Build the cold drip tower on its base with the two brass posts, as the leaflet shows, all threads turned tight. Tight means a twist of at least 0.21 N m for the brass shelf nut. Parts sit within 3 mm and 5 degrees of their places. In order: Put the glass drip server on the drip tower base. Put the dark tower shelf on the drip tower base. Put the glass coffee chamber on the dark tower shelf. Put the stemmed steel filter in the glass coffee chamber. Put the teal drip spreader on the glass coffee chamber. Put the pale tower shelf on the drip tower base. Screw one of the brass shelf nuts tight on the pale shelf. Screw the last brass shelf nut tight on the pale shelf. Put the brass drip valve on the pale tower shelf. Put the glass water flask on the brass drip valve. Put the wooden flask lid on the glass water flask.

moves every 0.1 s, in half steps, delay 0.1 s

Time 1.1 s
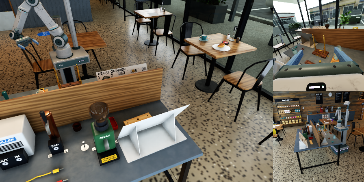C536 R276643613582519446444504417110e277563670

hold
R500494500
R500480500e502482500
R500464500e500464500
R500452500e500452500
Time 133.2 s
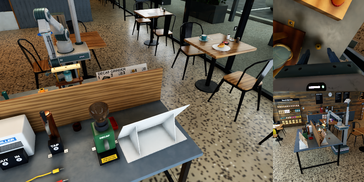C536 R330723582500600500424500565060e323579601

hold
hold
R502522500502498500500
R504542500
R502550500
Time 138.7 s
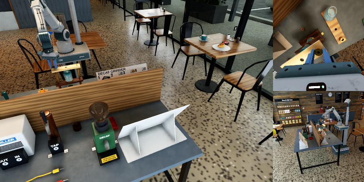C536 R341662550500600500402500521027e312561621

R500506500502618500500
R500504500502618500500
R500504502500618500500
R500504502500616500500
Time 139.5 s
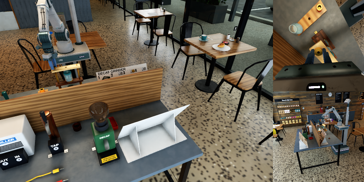C536 R341662550499600500528501596027e324559624

R500504504500616498500
R500504504500616500500
R500504504502618500500
R500504504502618500500
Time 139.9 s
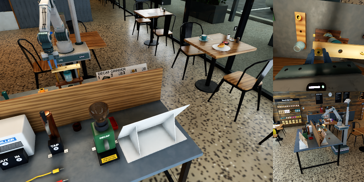C536 R341662550499600499589501546027e329558625

R500504504502616500500
R500504504500616498500
R502504504500618498500
R502504504500618498500
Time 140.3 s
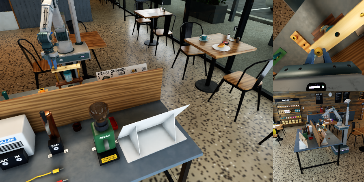C536 R341662550499600499594501466027e334559626

R502504504502618498500
R502504504502616498500
R502504504500616498500e538508502
R502504504500616498500
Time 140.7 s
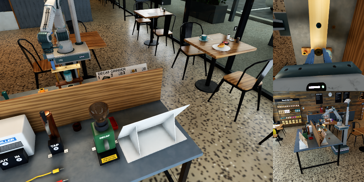C536 R341662550499600500539500408027e340560626

R502504504500618500500
R502504504500618500500
R502502502500618498500
R502502502500616498500
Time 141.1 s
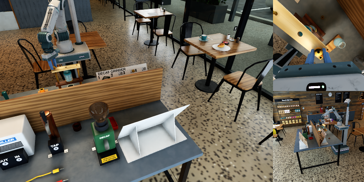C536 R341662550499600500459500409027e347561627

R502502502500616500500
R502502502500616500500
R502502502500618500500
R502502502500610500500e546522502
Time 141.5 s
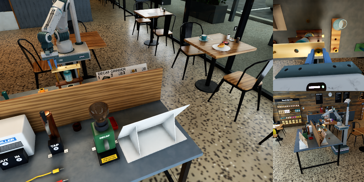C536 R341662550499600500406499467027e354564628

R502502502500572500500
hold
hold
hold
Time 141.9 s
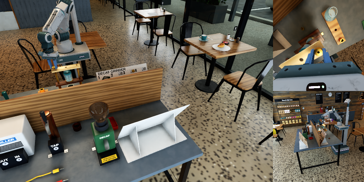C536 R341662550499600500400499509027e360567628

R502502502500500500511
hold
hold
hold
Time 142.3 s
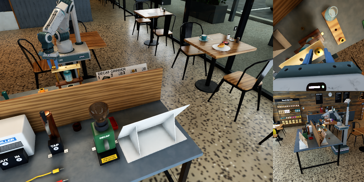C536 R341662551499600501400499509038e360567628

R498500498500476500500
R498500500500432500500
R498500500500396500500
R500500500500384500500
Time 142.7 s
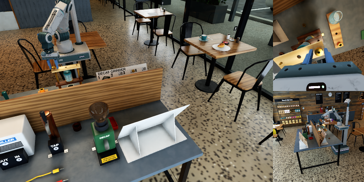C536 R341663551499600500402499478038e358566628

R500498500500382500500
R500498500500382500500
R500500500500382500500
R500500500500382500500
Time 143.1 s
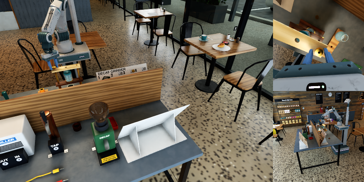C536 R341662551499600500451500413038e350562628

R500500500500382500500
R500500500500384500500
R500500500500384500500
R500500500500382502500
